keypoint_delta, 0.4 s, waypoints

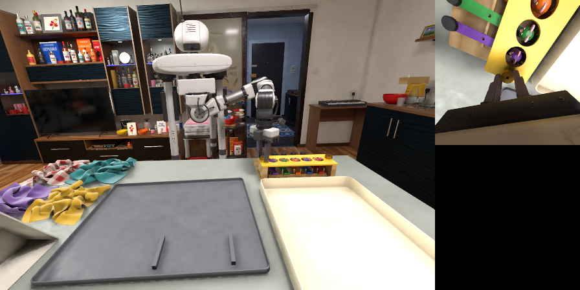R 175 311 746, 0 100 0, 60 0 -80, 26. Base. Camera 411, -1 33 95, 100 4 0

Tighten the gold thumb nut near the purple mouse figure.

R500500500533500482467500517
